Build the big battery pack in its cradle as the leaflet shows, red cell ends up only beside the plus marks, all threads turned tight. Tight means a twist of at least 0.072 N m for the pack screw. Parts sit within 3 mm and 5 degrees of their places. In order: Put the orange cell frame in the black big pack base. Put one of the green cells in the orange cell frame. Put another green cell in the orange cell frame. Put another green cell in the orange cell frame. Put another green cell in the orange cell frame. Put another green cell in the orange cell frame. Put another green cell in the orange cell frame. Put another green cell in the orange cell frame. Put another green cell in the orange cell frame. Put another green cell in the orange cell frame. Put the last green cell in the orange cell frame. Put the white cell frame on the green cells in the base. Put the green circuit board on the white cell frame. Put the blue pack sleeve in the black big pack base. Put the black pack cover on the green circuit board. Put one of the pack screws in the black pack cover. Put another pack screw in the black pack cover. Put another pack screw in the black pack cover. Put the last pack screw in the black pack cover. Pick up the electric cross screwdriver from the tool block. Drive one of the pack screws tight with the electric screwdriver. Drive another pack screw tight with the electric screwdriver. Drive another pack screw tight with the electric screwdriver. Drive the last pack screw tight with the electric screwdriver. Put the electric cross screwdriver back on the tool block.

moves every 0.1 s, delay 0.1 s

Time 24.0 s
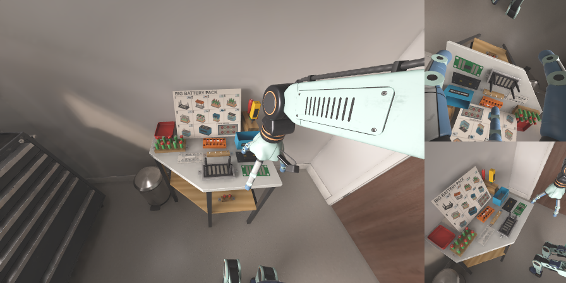C546 R541603320501600500400501506142t500418647i571541647m429541647e554508240

hold
B501501501
B503505502
B505510503
B508516505
B510520508
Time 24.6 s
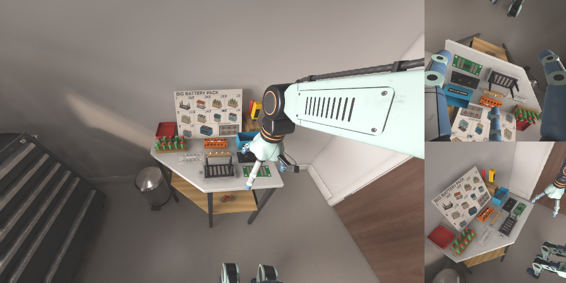C546 R541603320501600500400501506142t500418647i571541647m429541647e553508241

B513524509
B515528510
B516531511
B517533512
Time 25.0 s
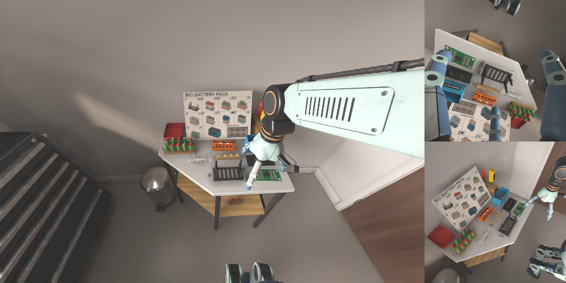C546 R541603320501600500400501506142t500418647i571541647m429541647e552508241

B518535513
B518536513
B518536514
B519536514
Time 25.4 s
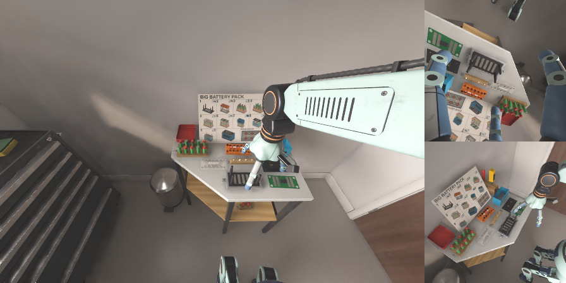C546 R541603320501600500400501506142t500418647i571541647m429541647e552508241

B518535513
B517533512
B516530511
B514527510
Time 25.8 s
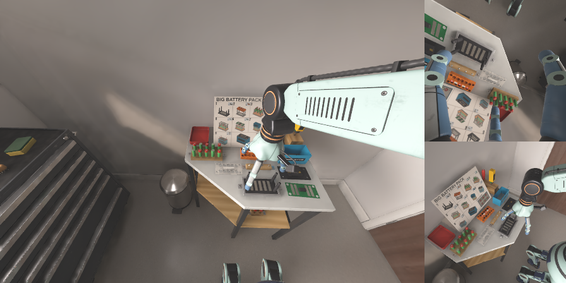C546 R541603320501600500400501506142t500418647i571541647m429541647e553508241

B512523508
B510519507
B508514505
B505510504
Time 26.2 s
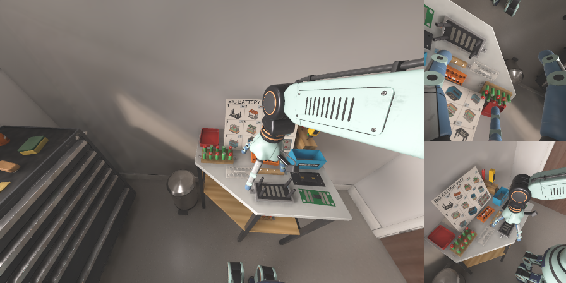C546 R541603320501600500400501506142t500418647i571541647m429541647e554508240

hold
hold
hold
hold
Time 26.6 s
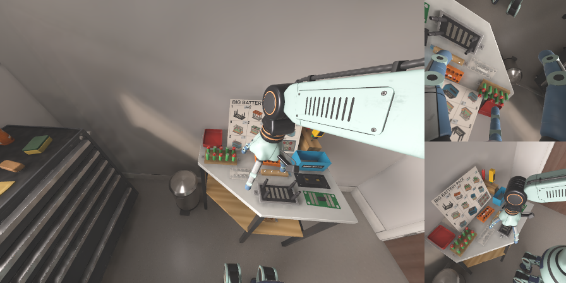C546 R541603320501600500400501506142t500418647i571541647m429541647e554508240

hold
hold
hold
R504504505500504500500t500502500i498499500m502499500
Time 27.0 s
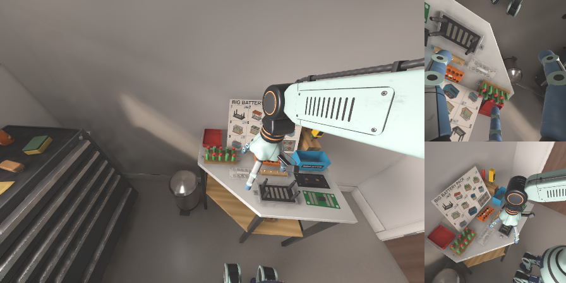C546 R541603320501600500400501506142t500418647i571541647m429541647e555508240

R507508510500508500500t500512500i490494500m510494500
R508509512500509500500i490494500m510494500
R508510512500510500500t500510499i491495499m509495499
R510512514500512500500t500507499i491495499m509495499
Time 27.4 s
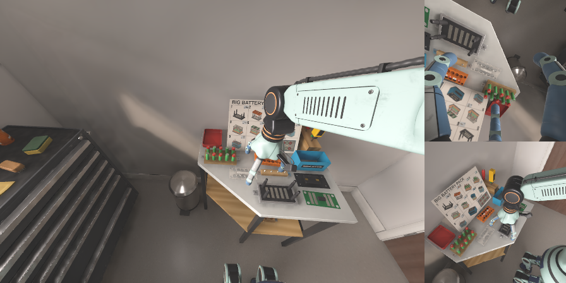C546 R544607324501600500402501518125t500429647i561535647m439535647e554509246

R513515518500515500500t500506500i490495500m510495500
R514516520500516500500t500505500i489494500m511494500
R514516520501516500500t500506500i489494500m511494500
R514516520501516499500t500507500i490494500m510494500
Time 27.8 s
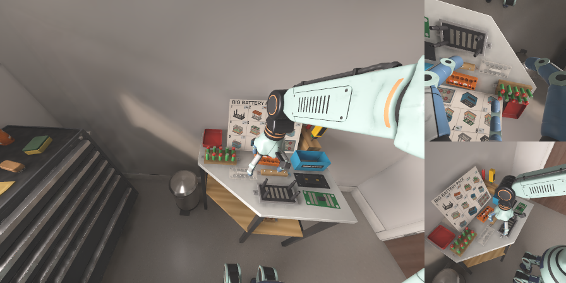C546 R550613332500600499408500539102t500437646i549529647m451529647e554512255

R514517520500517499500t500508500i490494500m510494500
R514517520500517500500t500509500i490494500m510494500
R514516520501516500500t500509500i490494500m510494500
R514516519501516500500t500509500i490494500m510494500
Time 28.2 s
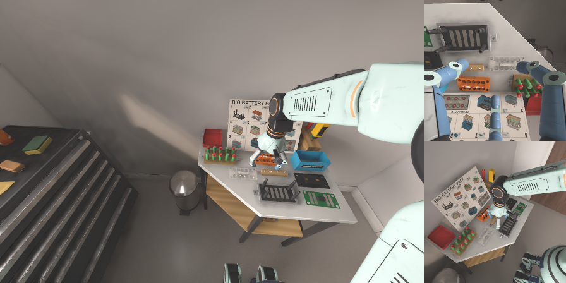C546 R556621341500600499421501561076t500447646i537522647m463522647e555516266

R514516519500516500500t500512500i490494500m510494500
R514516520500516500500t500512500i490494500m510494500
R514517520501516500500t500512500i496497500m504497500
R514517519501516499500t500512500i496497500m504497500
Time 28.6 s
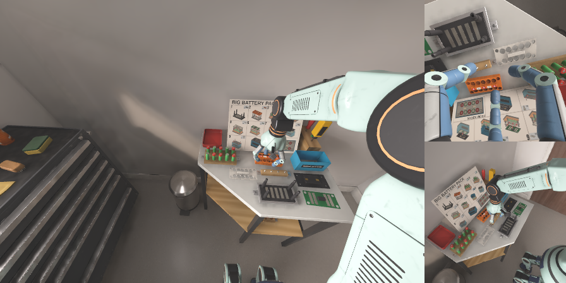C546 R562628349500600499439501579049t500461647i526515647m474515647e557522276

R514516519500516499500t500512500i497498500m503498500
R514516520500516500500t500502499i493497498m507496498
R514516520501516500500t500503500i498499500m502499500
R514517520501516500500t500505499i494497498m506497498
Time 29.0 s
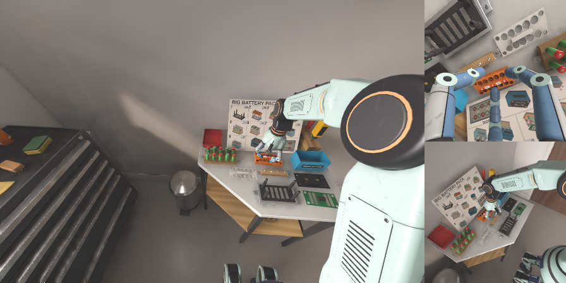C546 R569635358500600499460501592035t500471646i521512646m479512646e560528285

R514516520501516500500t500512497i489494495m511494495
R514516520501516500500t500501500i499499500m501500500
R514516520500516500500i505503502m495503502
R514517519500516500500
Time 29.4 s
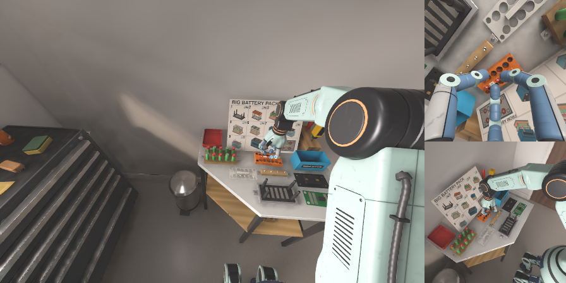C546 R575642367500600499484500599022t500478645i515509644m485509644e563537294

R513516518501515500500
R510512515501513500500
R508509512500510499500
R508509511500509499500
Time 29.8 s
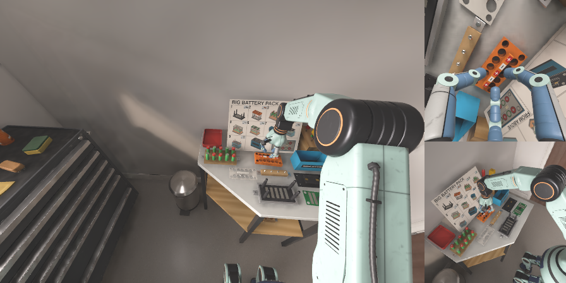C546 R580648374500600499505501600033t500475646i521512646m479512646e565544300

R507508510501508500500
R504505506
hold
R500500500500500500500
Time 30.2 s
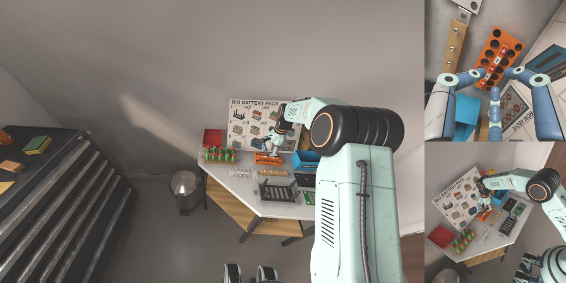C546 R583651377500600500514500599033t500475646i521512646m479512646e566547302

hold
hold
R501507499
R501514498
R501519498
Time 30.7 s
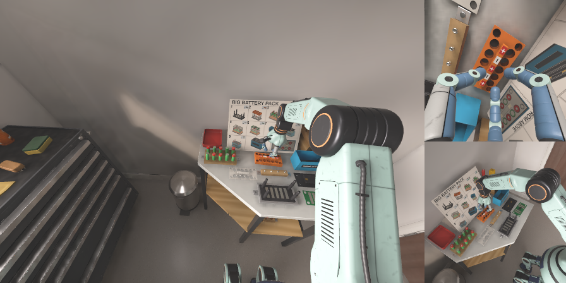C546 R583653377500600500514500599033t500475646i521512646m479512646e567549303

R501520499
R501517499
R500511500
R500505500
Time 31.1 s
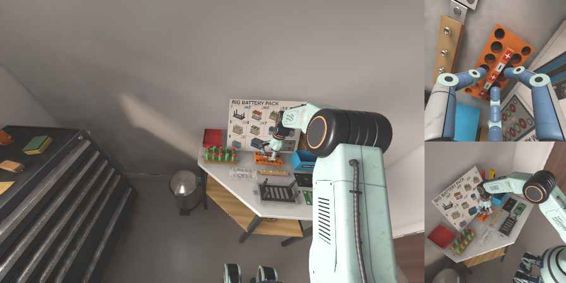C546 R583661377500600500514500599033t500475646i521512646m479512646e567552305

hold
hold
Rt500504500i496498500m504498500
hold
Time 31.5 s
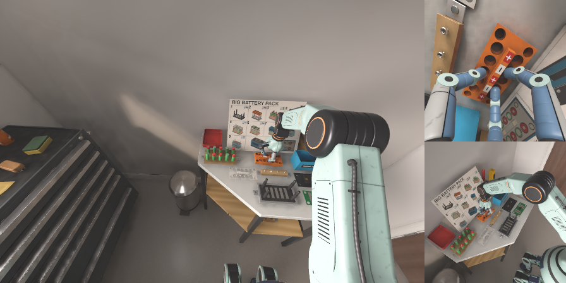C546 R583662377500600500514500599032t500475646i521512646m479512646e567552305

Rt500504500i496498500m504498500
Rt500504500i496498500m504498500
Rt500504500i496498500m504498500
Rt500504500i496497500m504498500
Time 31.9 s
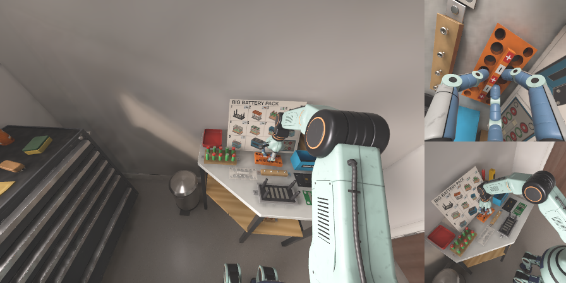C546 R583662377500600500514500599021t500481646i516510646m484509646e567552305

Rt500504500i496497500m504497500
Rt500502500i496497500m504497500
Rt500499500i496497500m500499500
R500501500i495497500
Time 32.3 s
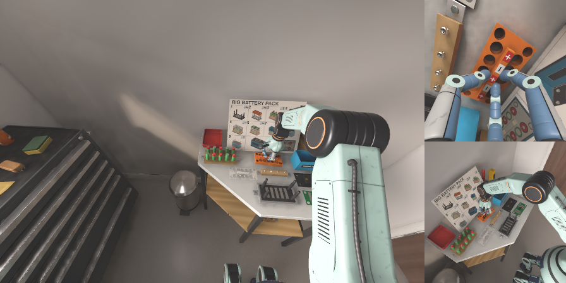C546 R583662377500600500514500599016t500482647i513508647m487508647e567552305

Ri497498500
Rt500505498i495497497m506496497
Rt500509497i492494494m511494495
Rt500512495i489492492m513492493
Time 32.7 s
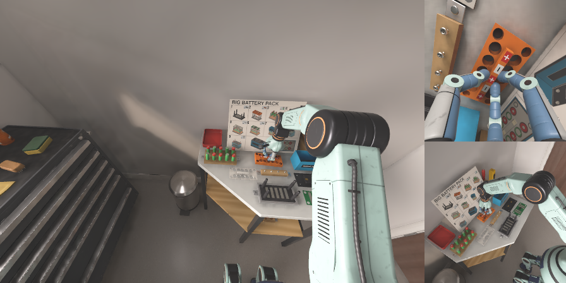C546 R583662377500600500514500599011t500482646i508506646m490507645e567552305

Rm509493495
Ri493492495m505493496
hold
Ri494492496
hold
R500498500
R500489499
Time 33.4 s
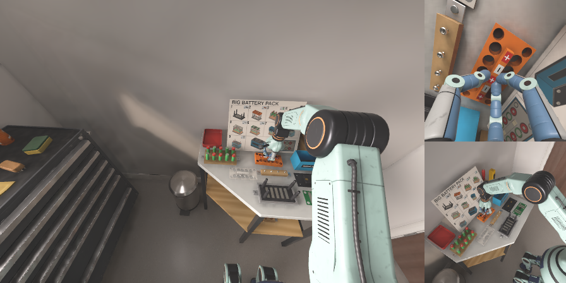C546 R583662377500600500514500599007t500483646i507506645m493506645e567552305

R499478497i495491495m504493496
R499468488
R498462477499499500500
R498463467498498500500t500511495i496492496m504493497
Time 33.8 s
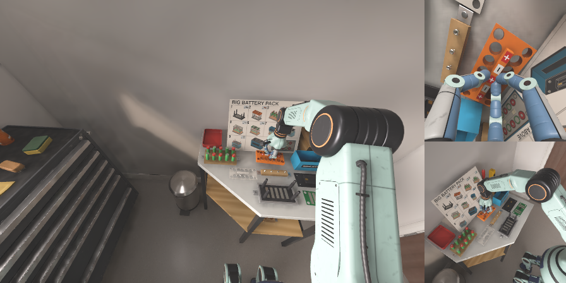C546 R583651373500600500514500599007t500482647i506505645m493506644e566542298

R497468461498498500500
R497473457497498500500
R497478454497498501500
R497485452497498501500t500512494i497491496m503493497
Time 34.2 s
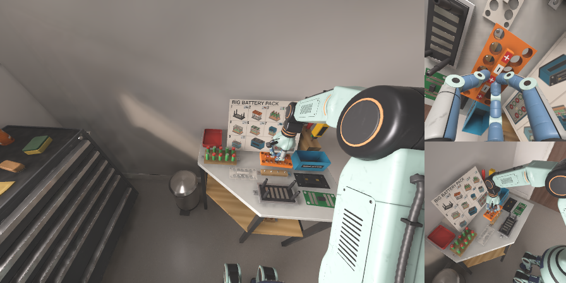C546 R582638356500600497511502599007t500482647i506505645m492505645e564527283

R497492451497498500500
R497498453497498500500
R497502459497498500500t500511496i492494495m508494495
R497504470
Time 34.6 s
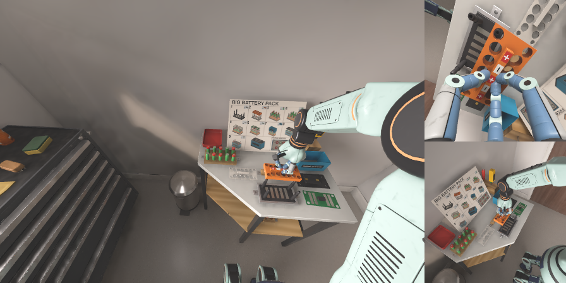C546 R580635335500600495508505600007t500482647i507505645m492505645e562519270

R498504480498499500500
R500502490
hold
hold
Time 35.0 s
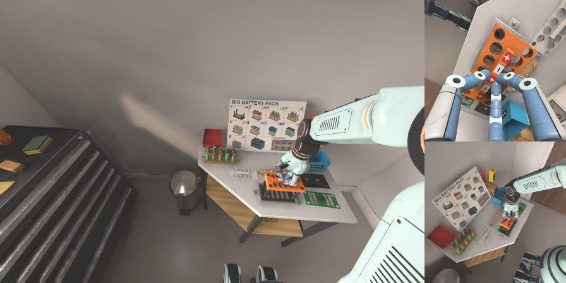C546 R579636327500600493506507600007t500483647i506506645m493506645e561517268

R500500500
hold
R499502499498499500500
R499504499
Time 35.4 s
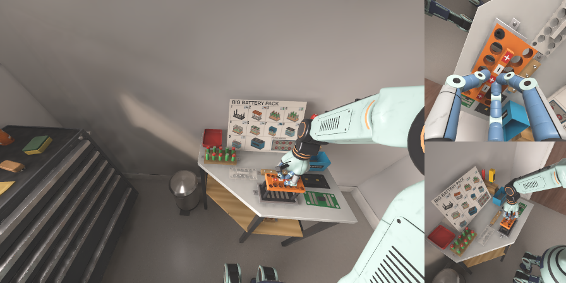C546 R579636327500600492506508599007t500483647i506506645m493506645e561518268

R500505499498499500500
R500505499
R500506500
R500506500t500511495i493492495
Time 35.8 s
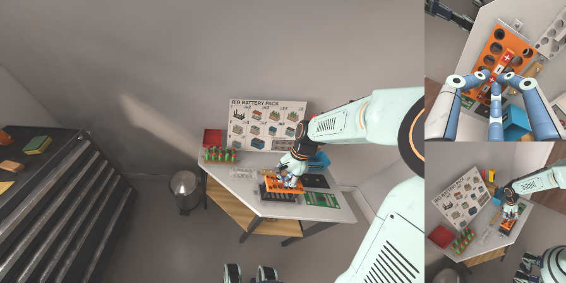C546 R579639327500599490505510599007t500483647i506506645m493506645e562519270

R500506500
R500505500
R500505500
R500505500
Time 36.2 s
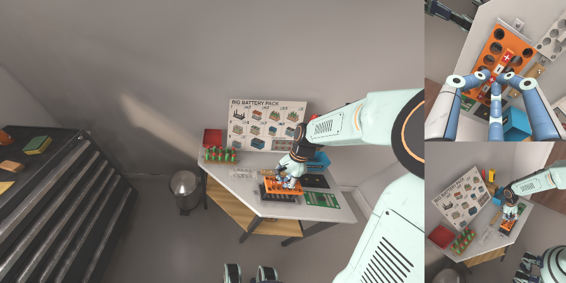C546 R579641327500599490505510599007t500483647i506506645m493506645e562519272

R500505500
R500505500
R500506500
R500506500i494492495m506493496
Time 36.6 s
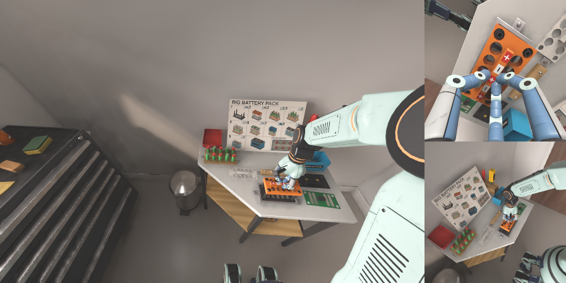C546 R579644327500599490505510599007t500483647i506506645m493506645e562520273

R500505500
R500505500
R500505500t500510495i493494495m507494495
R500506500
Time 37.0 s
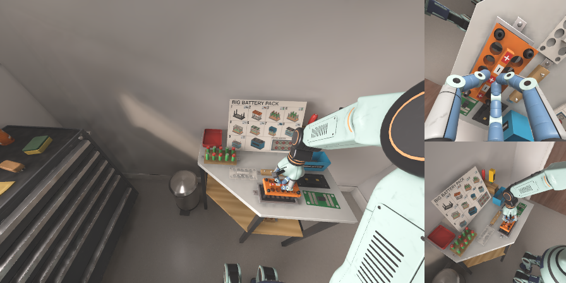C546 R579646327500599490505510599007t500483647i506506645m493506645e563521275

R500506500
R500506500
R500505500
R500505500
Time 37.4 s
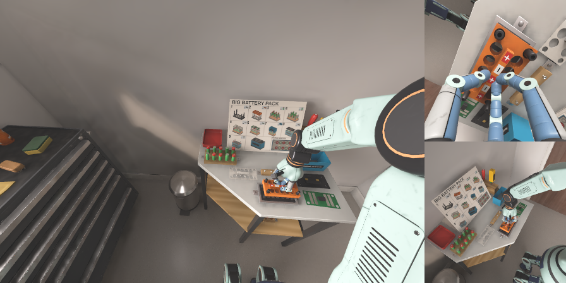C546 R579649327500599490505510599007t500483647i506506645m493506644e563522276

R500505500
R500506500
R500506500
R500505500
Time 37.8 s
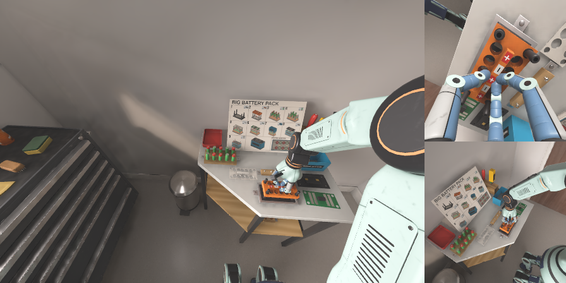C546 R579652327500599490505510599007t500483647i506506645m493506644e563523278

R500505500
R500505500
R500505500
R500506500
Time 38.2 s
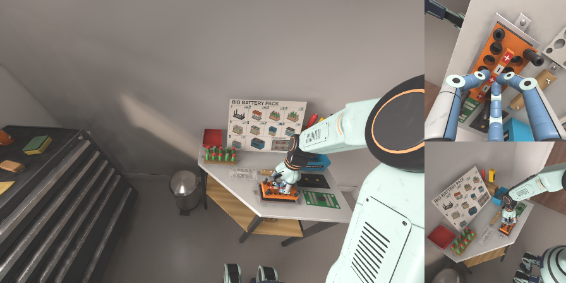C546 R579654327500599490505510599007t500483647i506506645m493506644e564524280

R500506500
R500505500
R500505500
R500505500
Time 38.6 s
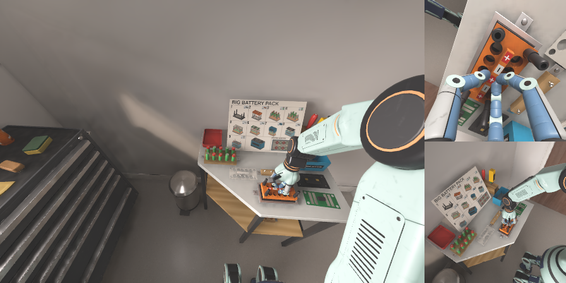C546 R579656327500599490505510599007t500483647i506506645m493506644e564526281

R500504500
R500503500t500506497i496496497m504496497
Rt500501500i500499500m501500500
Rt500498500i502501500m498501500
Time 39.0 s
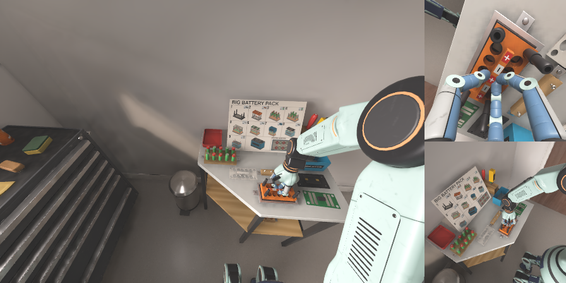C546 R579658327500599490505510599008t500482647i507506645m493506645e564526282

Rt500496500i503502500m496502500
Rt500495499i508504500m492504500
Ri510504501m490504501
Rt500500499m493503502
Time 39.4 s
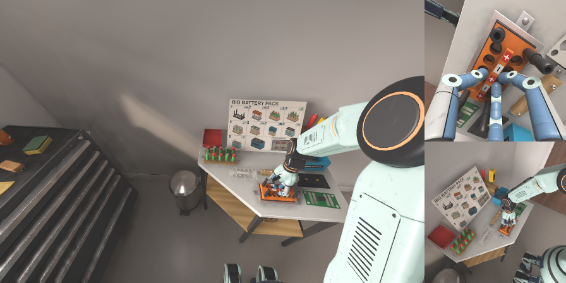C546 R579658327500599490505510599021t500477647i513510645m486510645e564526282

Rt500502500i505501501m496501501
Ri502500501m498500501
Ri501500501
hold
hold
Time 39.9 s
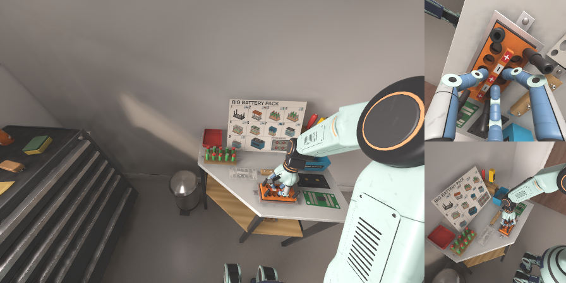C546 R579658327500599490505510599026t500479647i518511647m482511646e564526282

R499488500
R498475501
R492466506501501500500
R485464514501502500500
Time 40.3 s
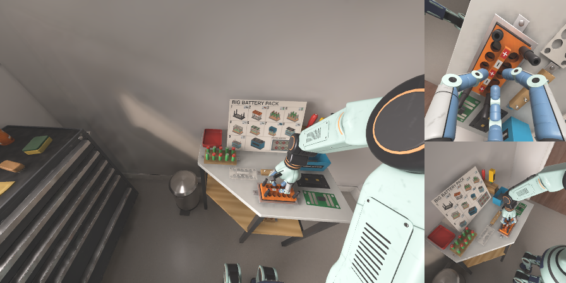C546 R578648328500600491506509599026t500479647i518511647m482511646e562522276

R474473525501503500500
R466486533501504500500
R462496536502504500500
R462503536502504501500
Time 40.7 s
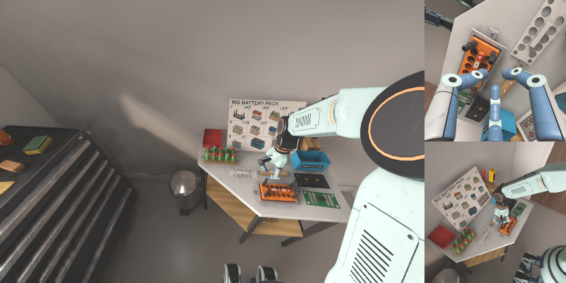C546 R564641341500600493511507599026t500479647i518511647m482510646e557523278

R461505536502504501500
R461506537503504500500
R461506537503504500500
R461506537503504500500
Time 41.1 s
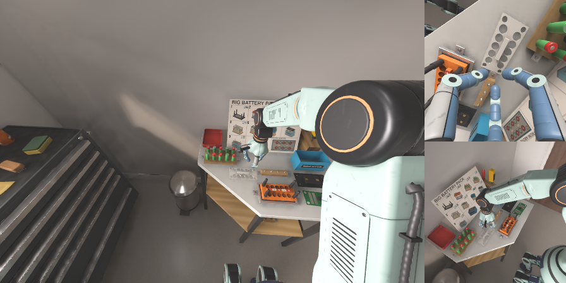C546 R547643358500600496517504598026t500479647i518511647m482510646e551531289

R465505534503504500500
R469505530503504501500
R476504523502503501500
R483503516502502500500
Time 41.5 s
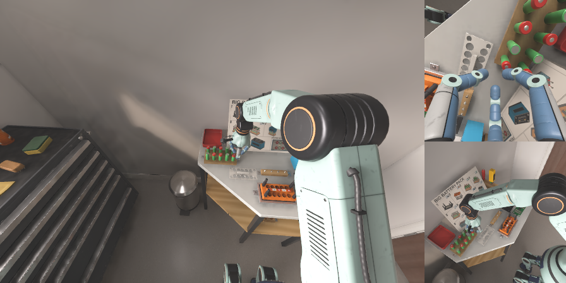C546 R534645371500600498523501597026t500479647i518511647m482510646e545539297

R491501508
hold
hold
hold
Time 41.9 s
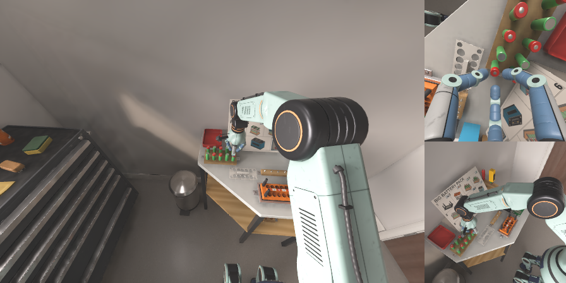C546 R531645373500600500523500597026t500479647i518511647m482510646e544541298

hold
R501510500
R502519500
R502520501
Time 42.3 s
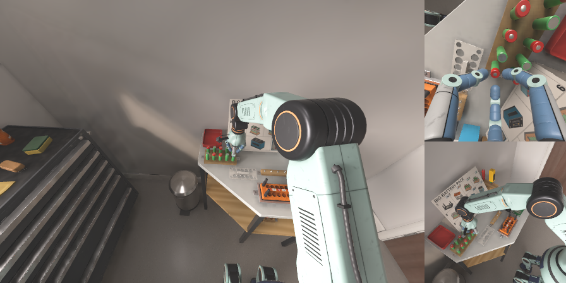C546 R532649373500600500523500597026t500479647i518511647m482510646e544542299

R501515500
R500509500
hold
hold
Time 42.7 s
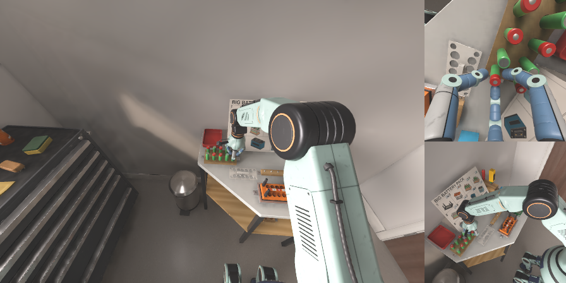C546 R532653373500600500523500597026t500479647i518511647m482510646e544544300

Rt500505500i496497500m504498500
hold
Rt500505500i495497500m504498500
Rt500505500i495497500m504497500
Rt500505500i495497500m504497500
